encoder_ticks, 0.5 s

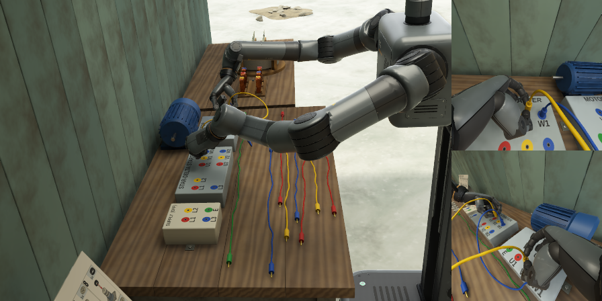R joints 37 54 -23 76 101 -75 -2, 614 -267 99, -39 51 -77, 88 46 -13, 0, tips 15 34 108, 25 56 111, 6 45 62, -14 43 55. L joints 64 45 -80 93 39 -37 113, 670 -16 88, 3 -64 -77, -97 -21 14, 0, tips 16 -34 108, 25 -56 110, 6 -45 63, -14 -43 57. Torso joints 650. Base. Camera 358 1354 814, 15 -87 -47, -99 -12 -10
2470,2661,1781,2909,3198,1198,2024,0,15,34,108,25,56,111,6,45,62,-14,43,55,2781,2564,1137,3111,2496,1623,3333,0,16,-34,108,25,-56,110,6,-45,63,-14,-43,57,650,0,0,2048

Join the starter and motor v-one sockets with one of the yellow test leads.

2508,2641,1760,2854,3196,1160,2037,0,19,47,102,24,42,102,6,45,63,-14,43,56,2762,2562,1142,3102,2480,1645,3339,0,20,-46,102,24,-43,102,6,-45,63,-14,-44,56,650,0,0,2048
